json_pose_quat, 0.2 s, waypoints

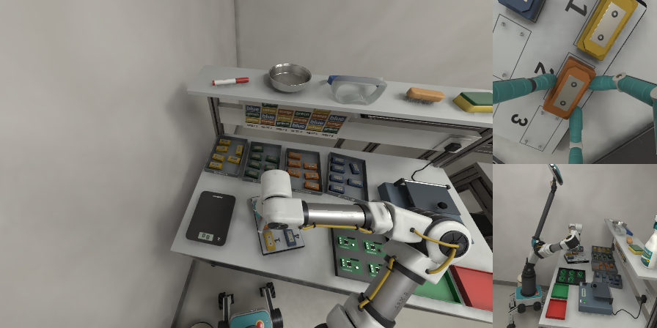R 492 -115 57, -1 3 -100, 0 100 3, 37, tips 0 -29 199, 19 12 199, -19 12 199. Base. Camera 313 -18 736, 56 -9 -82, -16 -99 0
{"arm": {"position": [0.492, -0.115, 0.057], "rotation": [0.004, 0.001, -1.000, -0.017], "gripper": 0.037, "thumb": [0.000, -0.029, 0.199], "index": [0.019, 0.012, 0.199], "middle": [-0.019, 0.012, 0.199]}, "base": [0.000, 0.000, 0.000]}

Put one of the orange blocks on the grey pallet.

{"arm": {"position": [0.493, -0.114, 0.051], "rotation": [0.007, -0.004, -1.000, -0.014], "gripper": 0.021, "thumb": [0.000, -0.020, 0.197], "index": [0.019, 0.006, 0.198], "middle": [-0.019, 0.008, 0.198]}}
